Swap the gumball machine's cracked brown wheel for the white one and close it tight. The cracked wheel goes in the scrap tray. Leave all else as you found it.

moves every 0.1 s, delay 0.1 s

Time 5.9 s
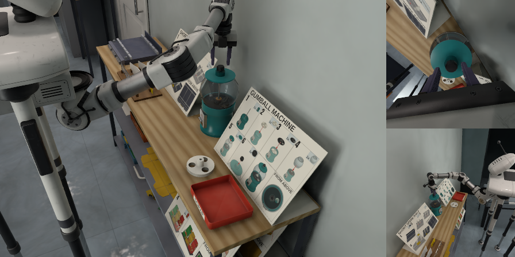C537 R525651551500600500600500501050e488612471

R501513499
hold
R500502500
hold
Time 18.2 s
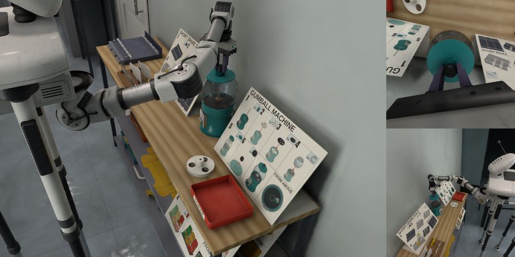C537 R525655550500600501419499558030e493624470

hold
R500500500499504500500
R500500500499523500500
R500500500500543499500
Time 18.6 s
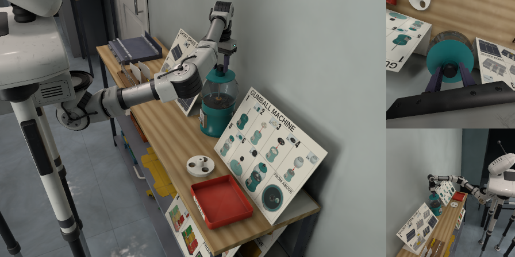C537 R525655550500600500431500572040e493624471

R500500500500555499500
R500500499500557500500
R501500500501557500500
R501500500501557499500
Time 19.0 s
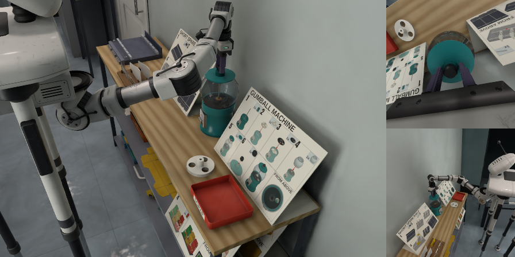C537 R525656550500600500503500600040e492621470

R500500500500558499500
R500500500500558500500
R500500500501558500500
R500500499501557499500e496488498
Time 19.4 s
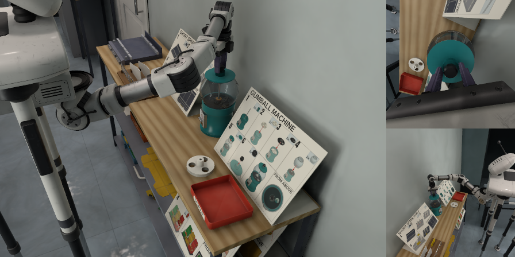C537 R525656550500600500575500566040e491618470

R500500499500557499500
R500499500500557499500
R500499501501558500500
R500500500501554500500
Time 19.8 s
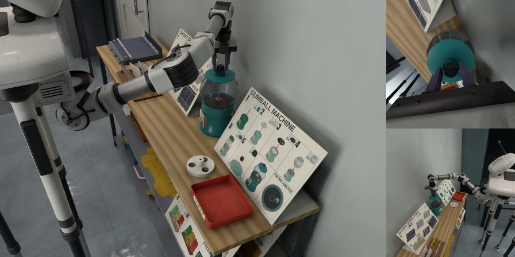C537 R525655551500600500600500491040e489613470

R500500499500535500500
R500500500
R500500501500502500500
R500500500500500500460
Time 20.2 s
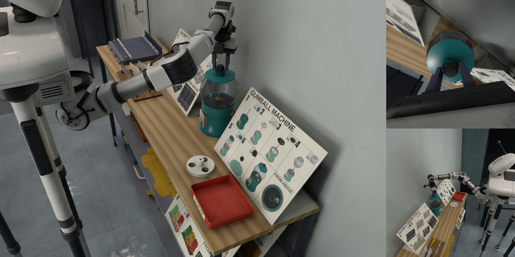C537 R525655550500600500595500470040e488612470

hold
hold
hold
R500500500500496500500
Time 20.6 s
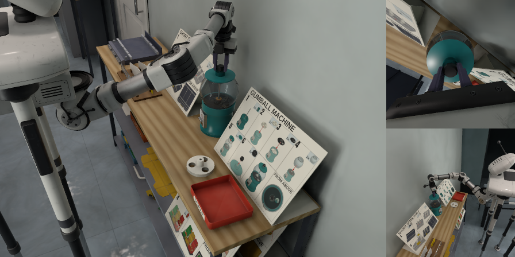C537 R525655550500600500595500470031e488612470

R500500500500477500500
R500500501500457500500
R499500501500445500500
R499500501500443501500
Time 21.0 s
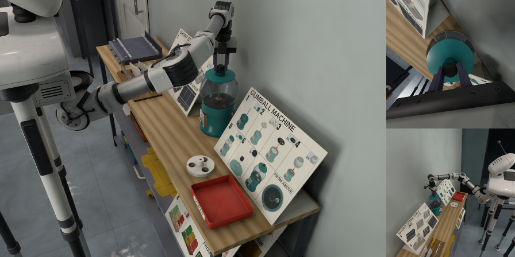C537 R525655550500600500598500520031e489615469

R499500501499442501500
R499500501499442501500
R499500501499442501500
R499500501499443501500
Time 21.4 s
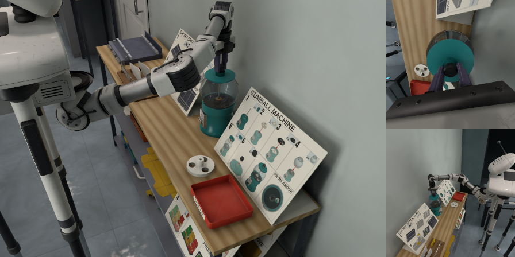C537 R525655550501600500553499585031e491619469

R499500501499443501500
R498500501499442501500
R498500501499442501500
R498500500498442501500
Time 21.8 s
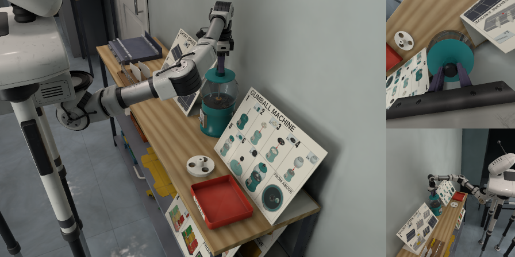C537 R525655550501600501475499597031e492622470

R498500500498442501500
R498500500498446501510
R498500500499465500500
R498500500499486500500
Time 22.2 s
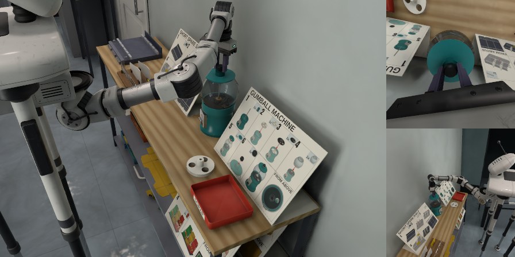C537 R525655550500600501419500558031e493624470

hold
hold
R500500500
hold
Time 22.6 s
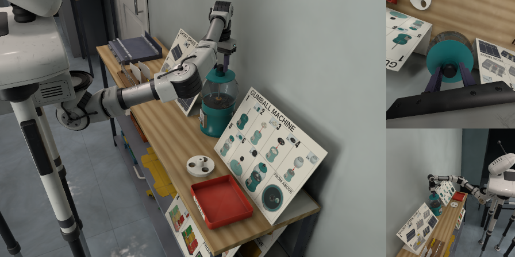C537 R525655550500600500417500556041e493624471

R501500500500500500500
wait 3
R500500500500523500500
R500500500500545500500
R500500500500557500500
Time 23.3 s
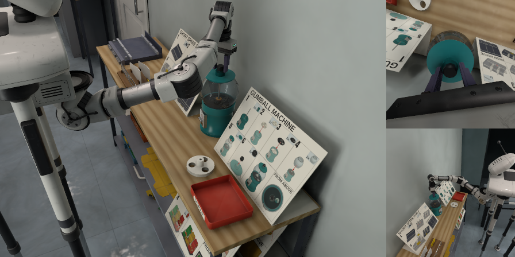C537 R525655550500600500438500578041e492623471

R500501500500557499500
R500500500500557499500
R500500500501557499500
R500500499501558500500
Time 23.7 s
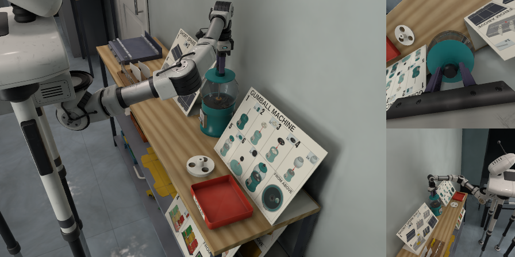C537 R525655551500600500503500600041e491620470

R500500499501558500500
R501499500500558500500
R500499500500557499500e495487500
R500500500500557499500
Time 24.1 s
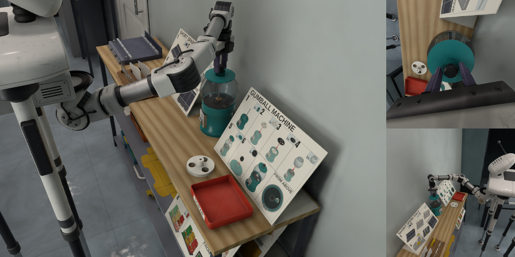C537 R525655550500600500581500558041e490617470

R500500500501557499500
R500500500501557500500
R500500500500554500500
R500500500500535500500
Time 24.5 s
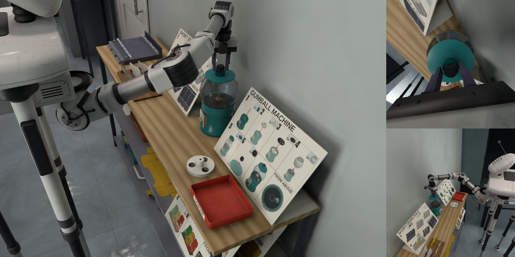C537 R525655550500600500600500491041e488613470

R500500500500514499500
hold
R500500500500500500460
hold
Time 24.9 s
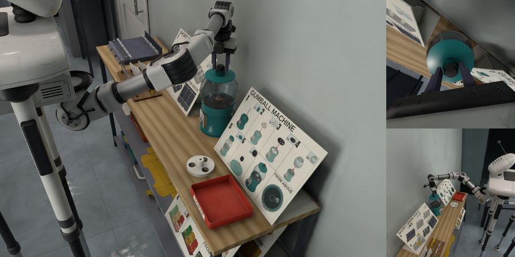C537 R525655550500600500595500470041e488612470

hold
hold
R500500500500496500500
R500500500500477500500
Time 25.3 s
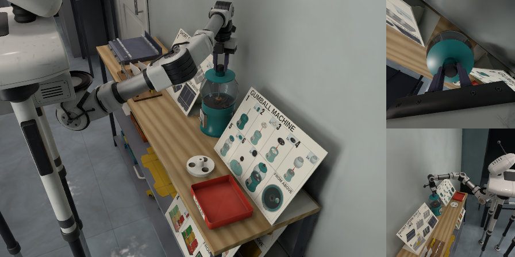C537 R525655550500600500596500470031e488612470

R500500500500457501500
R499500500500445501500
R499500500500443501500
R499500501499442501500
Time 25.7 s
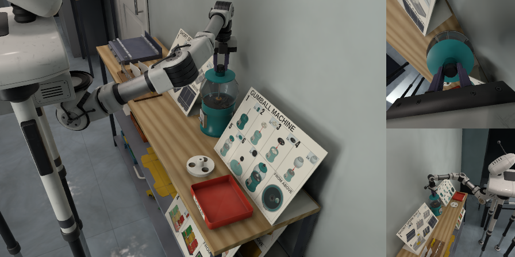C537 R525655550501600500595499530031e490616469

R499500501499442501500
R499500501499442501500
R499500500499443501500
R499500500499443501500
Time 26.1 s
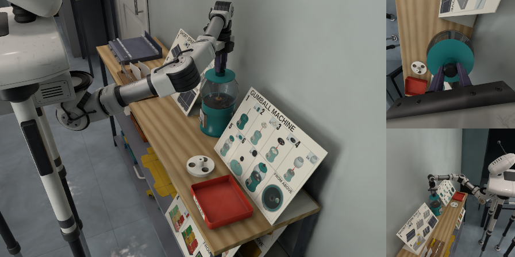C537 R525655550501600501535499594031e491619469

R499500500499442502500
R499500501499442501500
R498500501499443501500
R499500500499443501500
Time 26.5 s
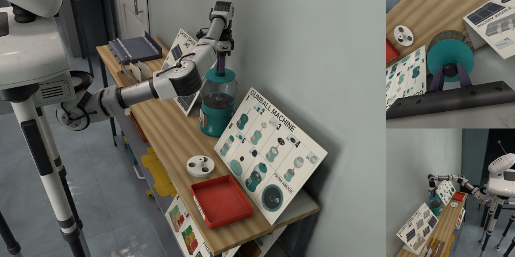C537 R525655550500600501465499594031e492623470

R499500500498446500510
R499500500499465500500
R499500500499485500500
hold
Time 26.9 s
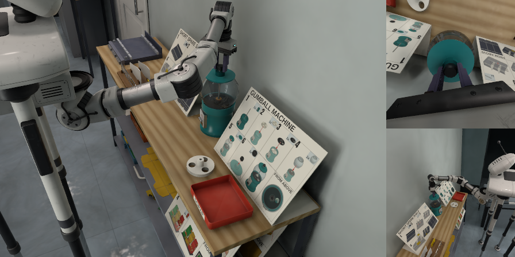C537 R525655550500600501418499557041e493624471

R500500500499504500500
R500500500500523500500
R500500500500544500500
R500500500500555499500
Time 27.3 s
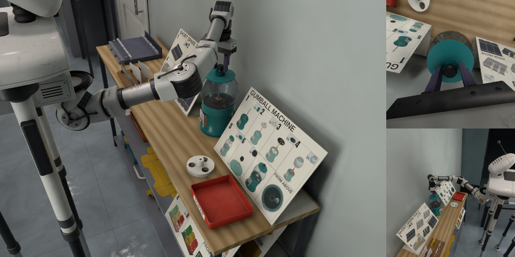C537 R525655550500600500430500572041e492623471

R500500500500557499500
R500500500501557499500
R501500500501558500500
R500500499501558500500
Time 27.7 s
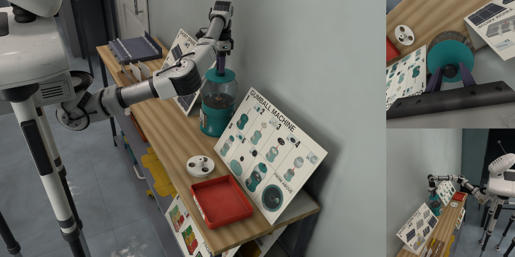C537 R525655550500600500514500599041e492621470

R500500500500558500500
R500500500500557499500
R500500500500557499500
R500500499500557499500e495488498
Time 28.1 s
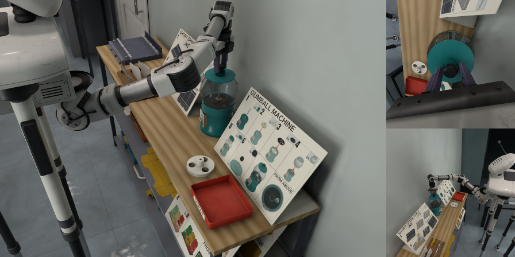C537 R525655551500600500575500566041e490617470

R500499500501558500500
R500499500501558500500
R501500500501554499500
R500500500500535499500
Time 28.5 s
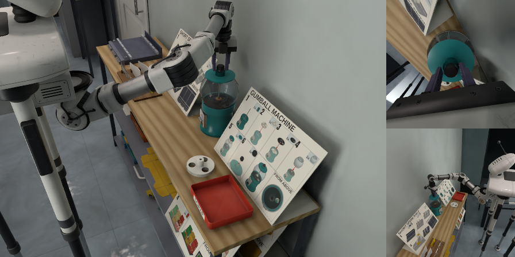C537 R525655550500600500600500491041e488613470

hold
hold
R500500500500500501460
hold
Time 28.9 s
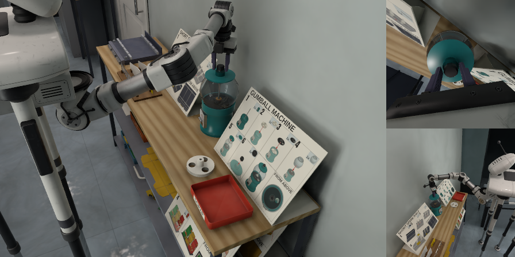C537 R525655550500600500595500470041e488612470

hold
hold
hold
hold
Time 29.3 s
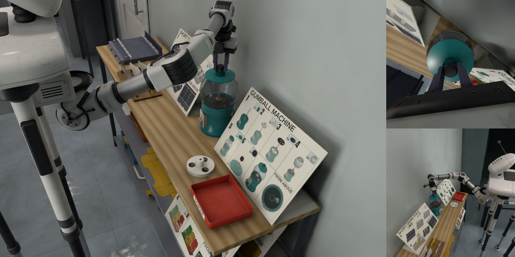C537 R525655550500600500595500470030e488612470

R500500500500496500500
R500500500500477500500
R500501500500456500500
R499501500500445500500
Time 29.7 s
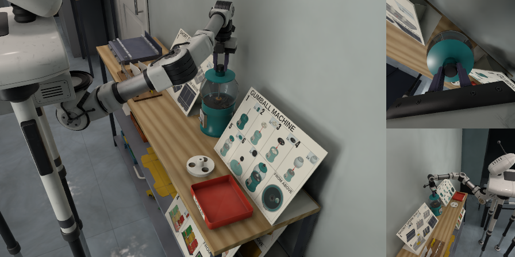C537 R525655550500600500600500500030e489614470

R499501500500443500500
R499501501500442501500
R499501501499442501500
R499501501499442501500
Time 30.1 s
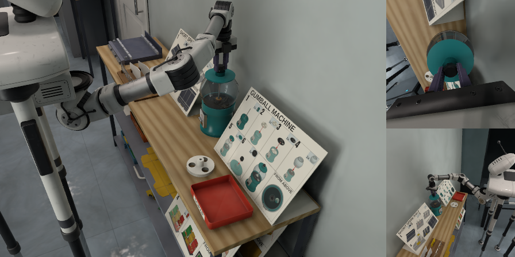C537 R525655550500600500576499565030e491618470

R499501500499443501500
R499501500499443501500
R499501500499442501500
R499501501499442501500
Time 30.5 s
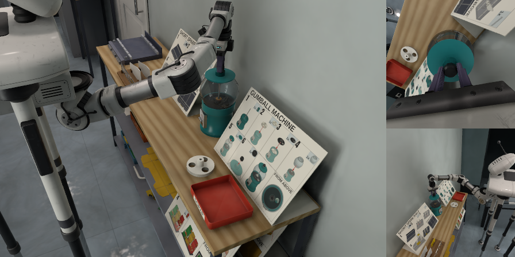C537 R525655550501600501495499600030e492621470

R498501501498442501500
R499501500498442501500
R499501500499446500510
R499501500499465500500
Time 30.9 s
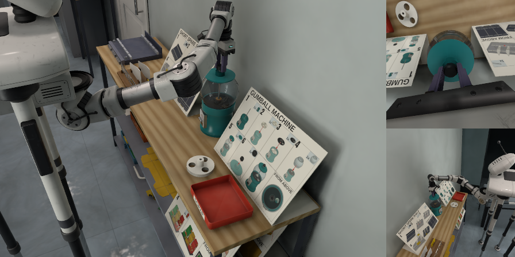C537 R525655550500600501431500572030e493624471

hold
hold
R500500500500500500500
hold
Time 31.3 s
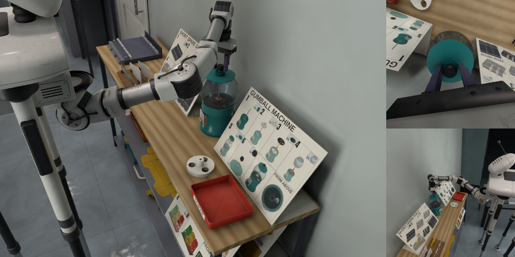C537 R525655550500600500417500556040e493624471

hold
R500500500500523500500
R500500500500545500500
R500499500500557499500
R500500500500557499500
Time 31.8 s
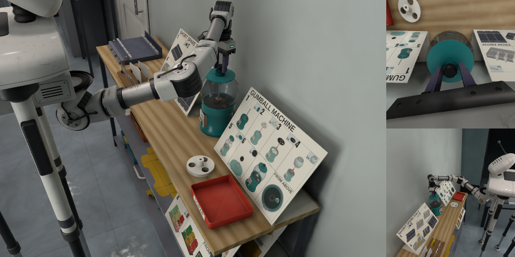C537 R525655550500600500464500593040e492623471

R500500500500557499500
R500500500501558500500
R500500499501558500500
R500500499500557500500
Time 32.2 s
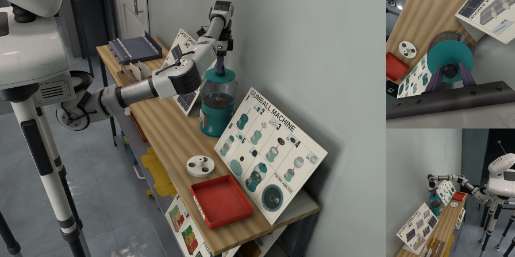C537 R525655550500600500534500594040e491620470

R500500500500557499500
R500500501500558499500
R501500499500558499500
R501499500501557499500e495487499
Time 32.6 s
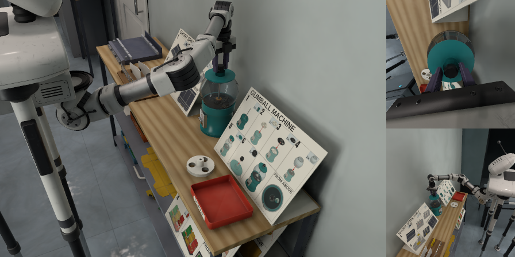C537 R525655550500600500592500540040e490616470

R500500500501557499500
R499499500501554500500
R500500499500535500500
R501500500500514500500
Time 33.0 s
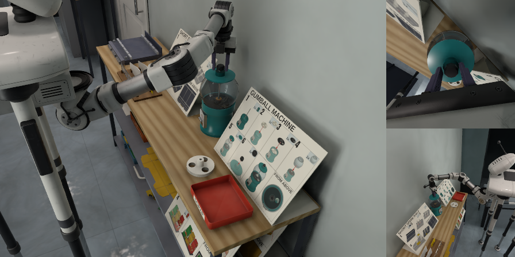C537 R525655550500600500596500471040e488612470

hold
R499500501500500500460
hold
R500500500
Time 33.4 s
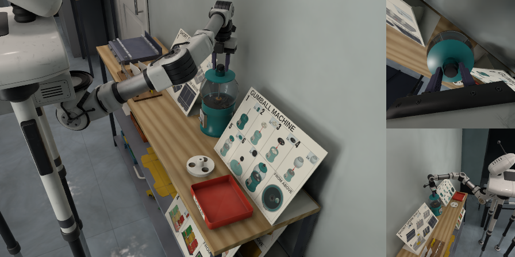C537 R525655551500600500595500470040e488612470

hold
hold
hold
R500500500500496500500
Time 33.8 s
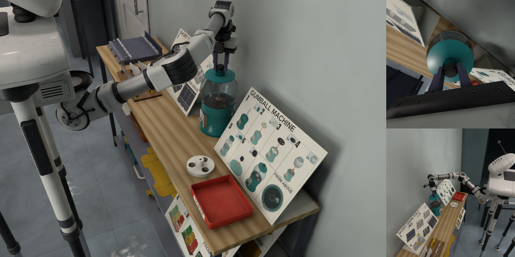C537 R525655550500600500596500470031e488612470

R499500500500477500500
R499499500500457501500
R499499500500445501500
R499499500500442501500
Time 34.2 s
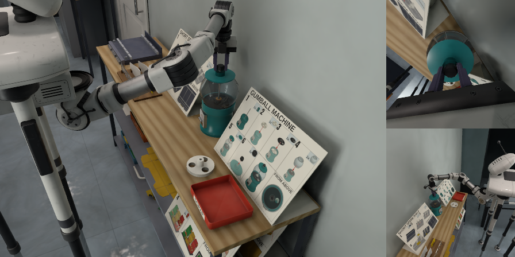C537 R525655550501600500598499520031e489615470

R499499500500442501500
R499498500499443501500
R499498500499443501500
R499498500499442501500
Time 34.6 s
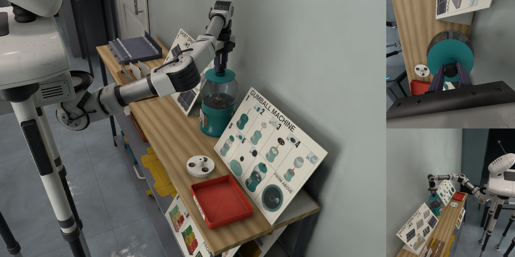C537 R525655550501600500553499585031e491619470

R499497500499442501500
R499497500499443501500
R499497500499443501500
R499497501499442501500
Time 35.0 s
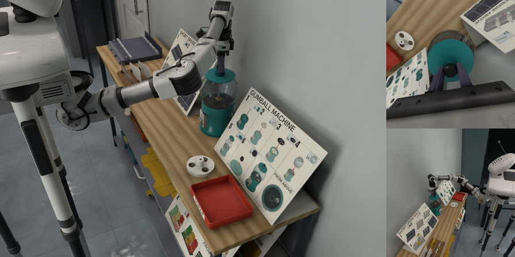C537 R525655550500600501465499594031e492622470

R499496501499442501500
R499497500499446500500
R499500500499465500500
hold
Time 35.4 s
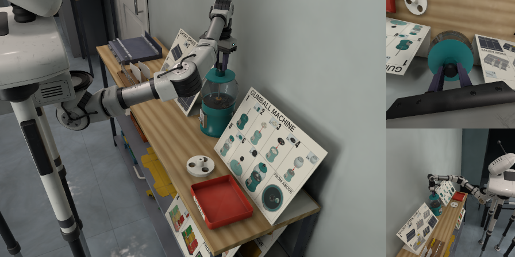C537 R525654550500600500418500558031e493624471

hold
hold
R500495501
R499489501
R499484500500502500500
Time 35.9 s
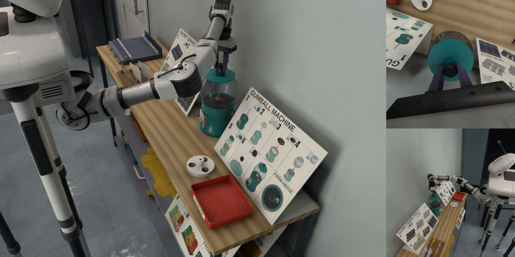C537 R525652551500600500417500556031e492623472

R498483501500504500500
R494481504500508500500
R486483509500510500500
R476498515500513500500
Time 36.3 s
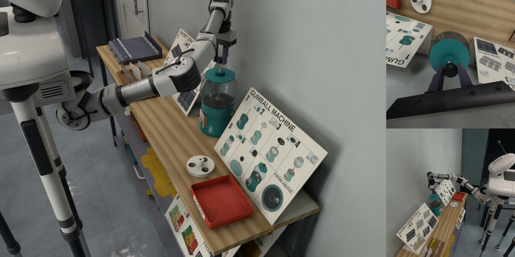C537 R522645552500600500423500564031e491619474

R469516519500515500500
R465529521500517500500
R463534522501518500500
R462535523501519500500
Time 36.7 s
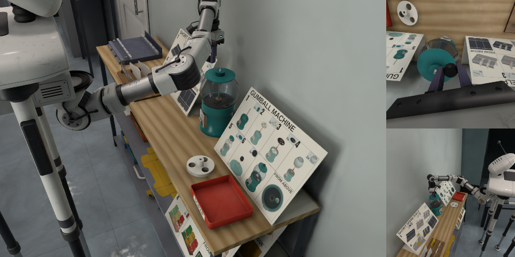C537 R508654560501600500440501580031e492621476

R463536523501519501500
R463536523500519501500
R463536523500519500500
R463535523500519500500
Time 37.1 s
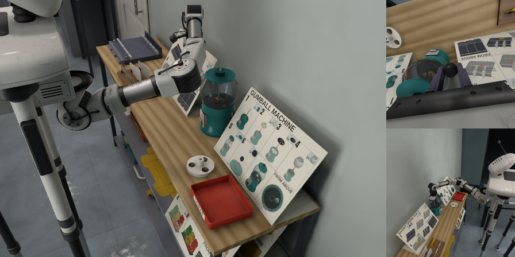C537 R495667569500600500461500592031e492626481

R463535522501518500500
R464537522501518500500
R467540520501519500500
R470544518500519500500
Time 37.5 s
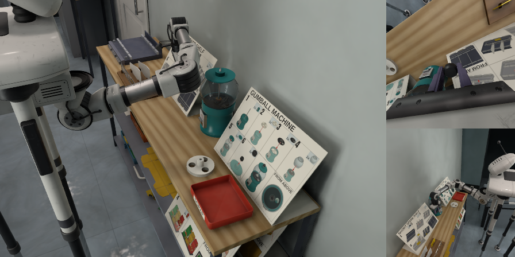C537 R480682578500600500486500599031e492631490

R474547516500519500500
R479550513500518500500
R484551510501518500500
R488550506501518500500
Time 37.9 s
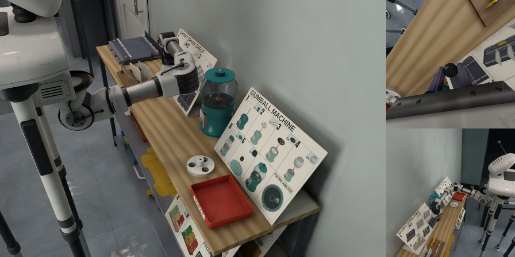C537 R470702584500600499513501599031e491639497

R492546504501516500500
R496536502500512500500
R499525501500508500500
R500518500
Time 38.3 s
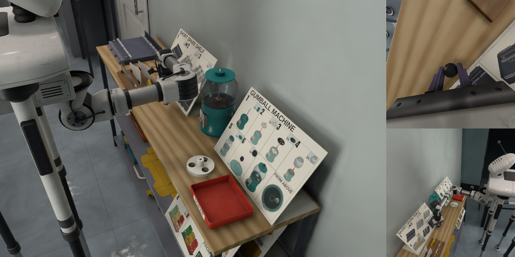C537 R467719586500600500533500594031e491647500

R500517499
R500515500
R501512500
hold
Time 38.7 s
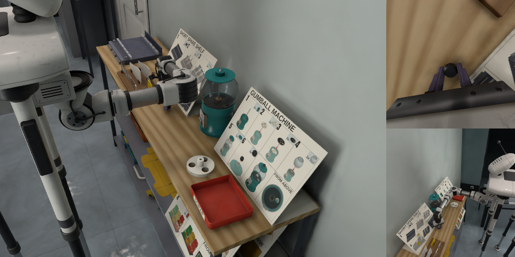C537 R467726586500600500535500594031e491650500

R500502499
hold
hold
R500502500500500500519
hold
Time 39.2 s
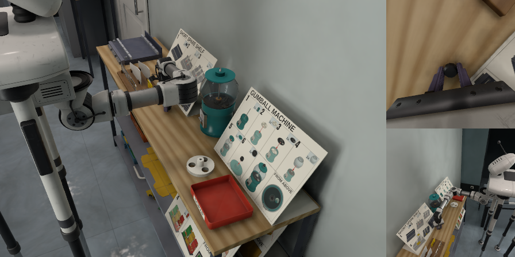C537 R467726586500600501535499594031e491650500

hold
R500502500
hold
hold
hold
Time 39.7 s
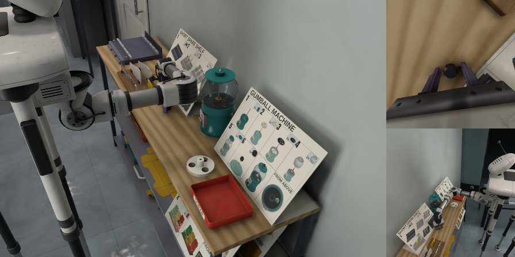C537 R467727586500600501535500594050e491650500

hold
R500493500
R500486500
R500483500500501500500
R500483499499502500500
R501477500500506500500
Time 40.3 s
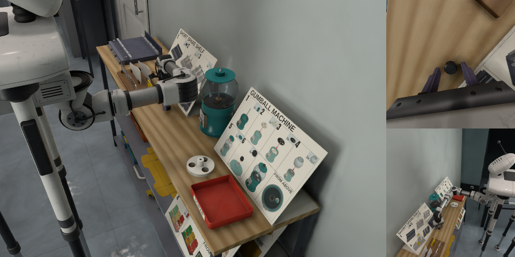C537 R467721585500600500535500594050e491647500

R502467500500511500510
R505457497500515500500
R508448496500518500500
R512446493500520500500
